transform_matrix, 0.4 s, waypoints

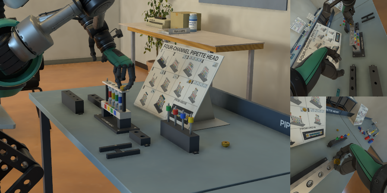R 466 -82 166, 1 2 -100, 48 -88 -2, 17, tips 14 30 124, 24 61 125, 5 62 124, -10 43 56, -22 41 51. L 490 219 217, 0 -1 -100, -49 87 -1, 33, tips 15 -23 125, 23 -71 125, 6 -71 126, -10 -40 66, -21 -39 60. Base. Camera -206 -1621 548, 43 87 -24, 90 -44 0
right matrix: 0.877 0.481 0.009 0.466 0.480 -0.877 0.024 -0.082 0.020 -0.017 -1.000 0.166; gripper: 0.017; thumb: 0.014 0.030 0.124; index: 0.024 0.061 0.125; middle: 0.005 0.062 0.124; ring: -0.010 0.043 0.056; little: -0.022 0.041 0.051
left matrix: -0.870 -0.493 -0.001 0.490 -0.493 0.870 -0.008 0.219 0.005 -0.007 -1.000 0.217; gripper: 0.033; thumb: 0.015 -0.023 0.125; index: 0.023 -0.071 0.125; middle: 0.006 -0.071 0.126; ring: -0.010 -0.040 0.066; little: -0.021 -0.039 0.060
base: 0.000 0.000 0.000

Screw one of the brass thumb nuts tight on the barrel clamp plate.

right matrix: 0.985 -0.171 0.008 0.467 -0.171 -0.985 0.005 -0.083 0.007 -0.006 -1.000 0.165; gripper: 0.002; thumb: 0.018 0.056 0.114; index: 0.022 0.049 0.120; middle: 0.005 0.051 0.120; ring: -0.010 0.044 0.055; little: -0.021 0.041 0.051
left matrix: -0.870 -0.493 -0.002 0.490 -0.493 0.870 -0.009 0.219 0.006 -0.007 -1.000 0.217; gripper: 0.034
